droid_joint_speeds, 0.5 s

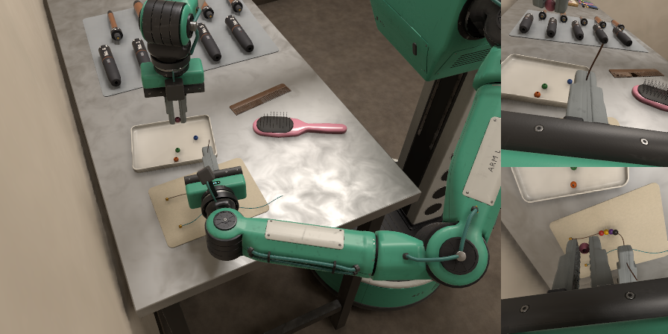R joints 91 4 -85 67 -95 93 -21, 672 68 180, 7 0 -100, -99 11 -7, 11. L joints 46 39 -51 79 142 -67 92, 630 127 114, -9 -99 -6, -100 9 0, 0. Torso joints 641. Base. Camera 716 741 789, -18 -62 -76, -95 31 -3

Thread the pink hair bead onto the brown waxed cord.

[0.04, -0.17, 0.00, 0.12, -0.02, 0.01, 0.29, 0.92, 0.00, 0.00, 0.00, 0.00, 0.00, 0.00, 0.00, 1.00, 0.000, 0.000, 0.000, 0.000]
